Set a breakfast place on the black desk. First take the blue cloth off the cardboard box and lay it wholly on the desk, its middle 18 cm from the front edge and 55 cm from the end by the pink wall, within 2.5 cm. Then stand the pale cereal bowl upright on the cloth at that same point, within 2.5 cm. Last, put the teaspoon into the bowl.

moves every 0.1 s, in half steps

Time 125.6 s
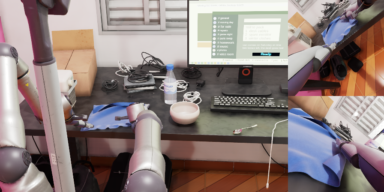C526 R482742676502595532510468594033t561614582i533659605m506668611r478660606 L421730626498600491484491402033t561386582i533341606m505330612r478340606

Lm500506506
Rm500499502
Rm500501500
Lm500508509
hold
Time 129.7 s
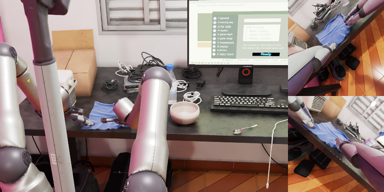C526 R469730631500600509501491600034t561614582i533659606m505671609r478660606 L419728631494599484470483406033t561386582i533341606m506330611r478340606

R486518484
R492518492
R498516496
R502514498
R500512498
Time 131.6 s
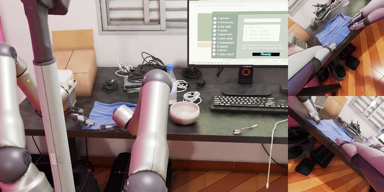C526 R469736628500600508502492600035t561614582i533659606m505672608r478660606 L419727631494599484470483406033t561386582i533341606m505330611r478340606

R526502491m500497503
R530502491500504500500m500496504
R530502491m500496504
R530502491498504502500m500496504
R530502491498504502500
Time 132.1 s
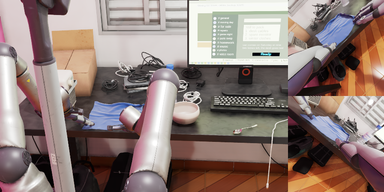C526 R477736626500600509505491599034t561614582i533659606m506670610r478660606 L419727631494599484470483406033t561386582i533341606m505330611r478340606

R526504493498504500500m500497504
R524504493m500496505
R522502493498504500500m500496505
R518502494m500496505
R510502498
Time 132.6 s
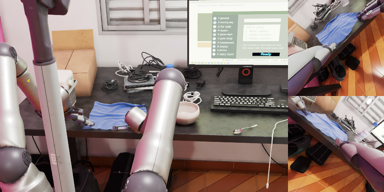C526 R483736624501600509507491599033t561614582i533659606m505669612r478660606 L419727631494599484470483406033t561386582i533341606m505330611r478340606

hold
Rm500498503
Rm500498502
Rm500499502
R502502500
R506496498m500499501
R512490498m500497504
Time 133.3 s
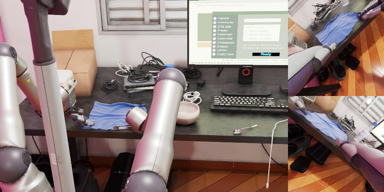C526 R484735624501600509507491599033t561614582i533659606m505669612r478660606 L419727631494599484470483406033t561386582i533341606m506330611r478340606

R522490495496504500500m500496505
R532490491496508500500m500501498 L498508496
R538484483496510500500m500500499 L498496494
R541476473496510502500m500503496 L500480496
R543462455496512502500 L502466498
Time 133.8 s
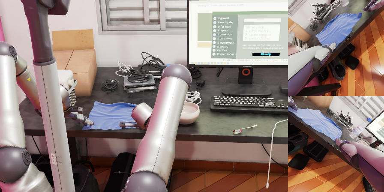C526 R492731620500600506514494599033t561614582i533659606m505668613r478660606 L419725630494598483469482407031t561386582i533341606m506334615r478340606

R544452441494514500500 L510464502498500500500m500498498
R546450437494516500500 L534478519506498498500m500496495
R554456441494516500500 L561498536514496496500m500496495
R569472460494514500500 L579512546518496494500
R585486478494516500500 L585516550520494495500
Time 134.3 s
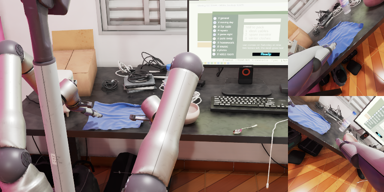C526 R507720606500600502528498596033t561614582i533659606m505670611r478660606 L430722637496599490471490405033t561386582i533341606m505330611r478340606

R592496488494516502500 L589516554520494495500
R590496490496516502500 L587514554520496493500
R592496490496516500500 L587516554520496493500
R594494490496516500500 L587518556522494493500
R594496492496516502500 L579526554520496495500
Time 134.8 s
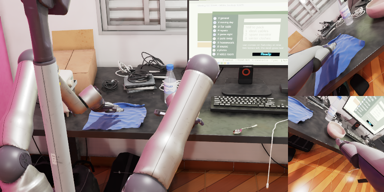C526 R532718603499600498542503591033t561614582i533659606m505670611r478660606 L454726653502600508476509403033t561386582i533341606m505330611r478340606

R592498492496516502500 L569532552518498494500
R592504494496516500500 L555534545516498496500
R590510496498516500500 L541532539514500496500
R580512498498514500500 L529528531510500496500
R568510500498512500500 L521522523508500498500
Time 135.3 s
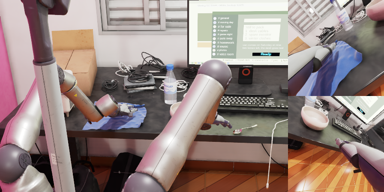C526 R556720602496600495555506583033t561614582i533659606m505670611r478660606 L468735665504598521477521405033t561386582i533341606m506330611r478340606

R552508499498510498500 L512510512
R540504499500508498500 L504502504
R522502501
hold
hold
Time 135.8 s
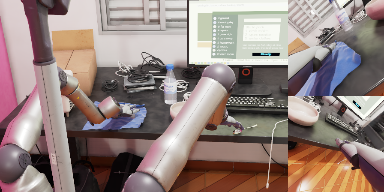C526 R565721602496600495559506580033t561614582i533659606m505670611r478660606 L470736666505597523478523405033t561386582i533341606m505330611r478340606

hold
L504508504
L506514506
L508514510
L508508514
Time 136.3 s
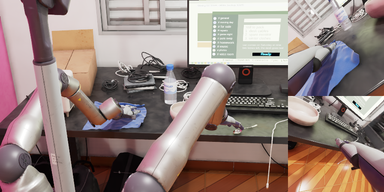C526 R565721602497600495559506580033t561614582i533659606m505670611r478660606 L471738668505597523478523405033t561386582i533341606m505330611r478340606

L507504522
L505502526
L505500530
L507500530
L507500530
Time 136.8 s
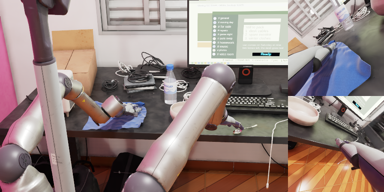C526 R565721602497600495559506580033t561614582i533659606m505670611r478660606 L473739675505597522478523405033t561386582i533341606m505330611r478340606

L507498530
L507500526
L505500520
L504500510
hold
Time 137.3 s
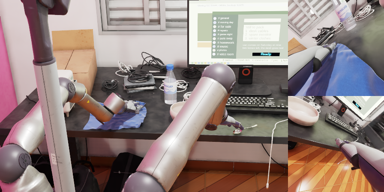C526 R565721602497600495559506580033t561614582i533659606m506670611r478660606 L474739681505597523477523405033t561386582i533341606m505330611r478340606

hold
hold
L488494496
L474490491
L456490491
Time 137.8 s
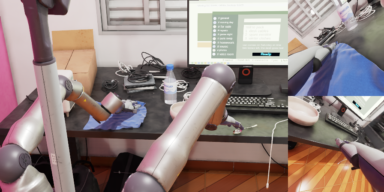C526 R565721602497600495559506580033t561614582i533659606m506670611r478660606 L471738680505597523477524405033t561386582i533341606m506330611r478340606

L442494491
L440500494
L448508499
L466514501
L482516502
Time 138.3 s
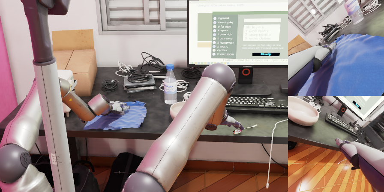C526 R565721602497600495559506580033t561614582i533659606m505670611r478660606 L458739679505597523477523405033t561386582i533341606m506330611r478340606

L494516502
L498512502
L502508506
L504506512m500502503
L507504520
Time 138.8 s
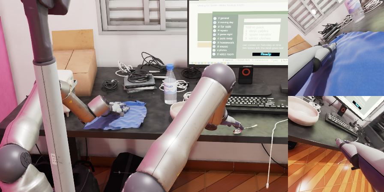C526 R565721602497600495559506580033t561614582i533659606m506670611r478660606 L458741681505597524478524406035t561386582i534341605m505328608r478340606

L507504524m500503504
L507504526
L507504526m500504505
L507504520m500504505
L506504512m500505505
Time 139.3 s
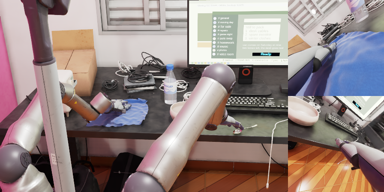C526 R565721602497600495559506580033t561614582i533659606m505670611r478660606 L460740688505597524478524406034t561386582i533341605m505329609r478340606

L504504506m500505505
Lm500505505
Lm500504506
hold
hold
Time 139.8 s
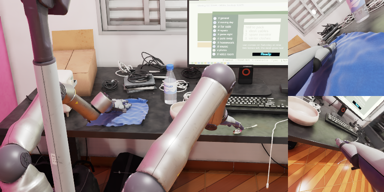C526 R565721602497600495559506580033t561614582i533659606m505670611r478660606 L460740689505597524478525406034t561386582i533341606m506329611r478340606

Lm500504505
L500504496m500503503
L500492496
L500474496m500504504
L502458496
L506446490m500499498
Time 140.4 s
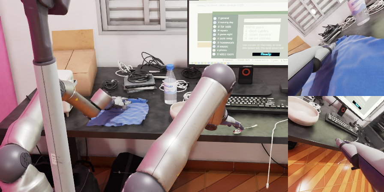C526 R565721602497600495559506580033t561614582i533659606m506670611r478660606 L461735688505597523478524405032t561386582i533341606m506333614r478340606

L517438476500502500500m500497497
L525432463500504500500
L529430455500504500500
L531430453500504498500
L529438457
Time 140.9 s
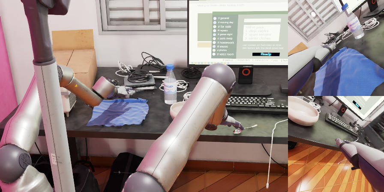C526 R565721602497600495559506580033t561614582i533659606m505670611r478660606 L467717678507597524475525406033t561386582i533341606m506330611r478340606

L527446461500504500500
L523454469
L517464476
L508480486
hold
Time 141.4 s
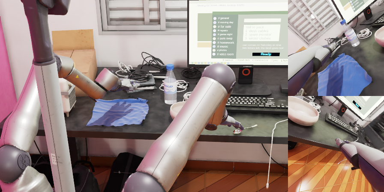C526 R565721602497600495559506580033t561614582i533659606m506670611r478660606 L472706671507597524473525407033t561386582i533341606m506330611r478340606

L500500500
hold
hold
Lt512508504i499505506m500502502r500500501
Lt525533520i498517517m500515513r501506507
Lt516565540i496533526m500531521r502517515
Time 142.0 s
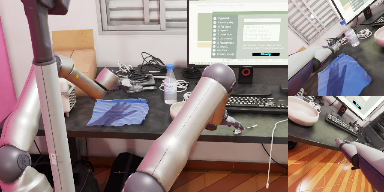C526 R565721602497600495559506580033t561614582i533659606m505670611r478660606 L472706671507597524473525407043t580406595i532353618m506340620r478344611

Lt480590549i496534523m500542521r503529520
Lt439591533i498521512m500536512r503534519
Lt441562513i499512505m500522505r502520510
Lt467531499m500510501r501515506
Lt489512497
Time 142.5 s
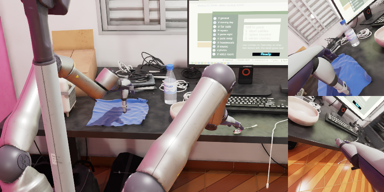C526 R565721602497600495559506580033t561614582i533659606m505670611r478660606 L472706671507597524473525407105t522510637i528384637m505384637r482381633

L502500498500502500500t494498499i499507501m500504500r501508502
L516500492500504500500t495490500i499512501m500509500r501510500
L532498485500506500500t497485501i499515501m500513501r501512500
L551498477500508500500t499487500i499513500m500513500r501511500
L561496474500510500500t500487500i499512500m500512500r501512500
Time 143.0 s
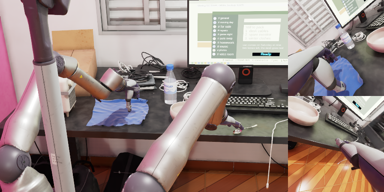C526 R565721602497600495559506580033t561614582i533659606m506670611r478660606 L481705667508597523468525408077t517495637i527403638m505399638r484398634

L565496472500512500500t500488500i499512500m500512500r501512500
L565496472500512498500t500487500i499512500m500512500r501511500
L565498472502512498500t500489500i499512500m500512500r501512500
L565498472502512500500t500491500i500505500m500512500r501512500
L563496472500512500500t500498500i500505500m500505500r500505500
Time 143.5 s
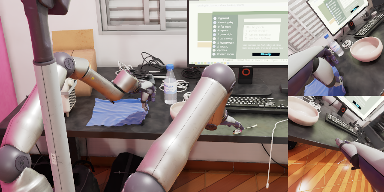C526 R565721602497600495559506580033t561614582i533659606m505670611r478660606 L499705659511597523458525413043t517478637i525418638m505418638r485417634

L563496472500512500500t500498500m500505500r500505500
L565496472500512500500m500501500
L565496470500512498500t500491498i500505499m500504499
L563496472502512498500t500499500i500501500m500501500
L563496474502512500500t500501500i500499500
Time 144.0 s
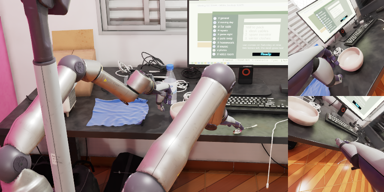C526 R565721602497600495559506580033t561614582i533659606m505670611r478660606 L516703651514597522449526418035t517474636i525423638m506422638r486420634

L557498475500510500500
L545498479500508500500
L534498485500506500500
L526498489500504498500
hold
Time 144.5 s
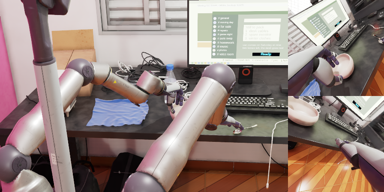C526 R565721602497600495559506580033t561614582i533659606m506670611r478660606 L526703646516597521444526421038t517476637i525421638m505421638r486420634

L504500498
hold
hold
L502518504
L506538506
L508554506
